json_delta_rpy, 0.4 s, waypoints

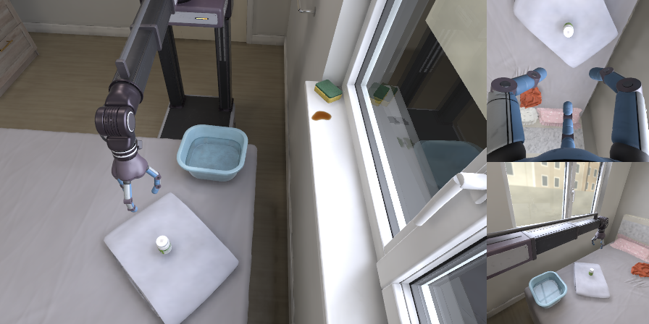R 1015 77 469, 22 1 -98, 42 90 11, 75, tips 0 -45 146, 39 23 147, -40 23 147. Camera 1431 398 1198, -61 -3 -79, -7 100 2

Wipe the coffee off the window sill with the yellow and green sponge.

{"arm": {"position": {"x": -0.2, "y": -0.1, "z": 35.1}, "rotation": {"roll": 0.0, "pitch": 0.6, "yaw": 0.0}, "thumb": {"thumb_x": 0.0, "thumb_y": -0.3, "thumb_z": 0.0}, "index": {"index_x": 1.1, "index_y": 0.8, "index_z": 0.0}, "middle": {"middle_x": -0.4, "middle_y": 0.1, "middle_z": 0.0}}}
